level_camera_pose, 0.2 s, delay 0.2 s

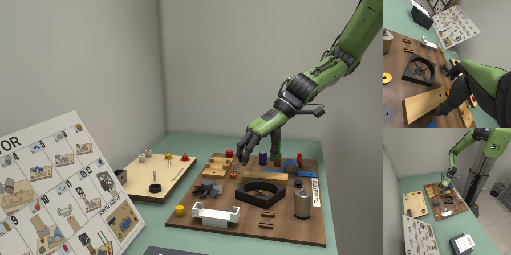R 171 347 919, -18 98 12, -89 -11 -44, 84, tips 15 -3 125, 24 96 126, 6 96 125, -10 40 67. Base. Camera 428, -1 27 96, 100 3 0
R543587480482598512411489456084t500500500i500500500m500500500r500500500 B500500500

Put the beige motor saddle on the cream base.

R531588490492598520401495485084r501500499
